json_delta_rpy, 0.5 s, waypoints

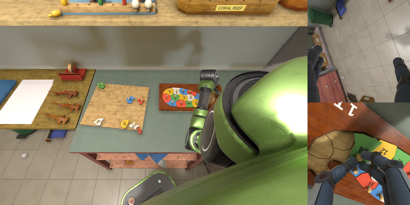R 385 -627 61, -2 4 -100, -6 100 4, 3, tips 0 -10 146, 12 12 147, -12 7 146. L 189 526 2, 59 14 -80, -72 -36 -60, 126, tips 0 75 145, 12 -74 147, -12 -74 147. Base. Head -32 56. Camera 92 -38 819, 47 -30 -83, -53 -85 0

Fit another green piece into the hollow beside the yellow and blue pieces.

{"right": {"position": {"x": -1.3, "y": 1.3, "z": -4.9}, "rotation": {"roll": 0.8, "pitch": 1.3, "yaw": 1.5}, "grip": 0.00, "thumb": {"thumb_x": 0.0, "thumb_y": 3.4, "thumb_z": -1.2}, "index": {"index_x": 0.0, "index_y": -5.4, "index_z": -2.1}, "middle": {"middle_x": 0.0, "middle_y": 0.7, "middle_z": 0.2}}, "left": {"rotation": {"roll": 0.0, "pitch": -0.1, "yaw": 0.0}}, "base": {"forward": 0.0, "left": 0.1, "turn_left": 0.0}}
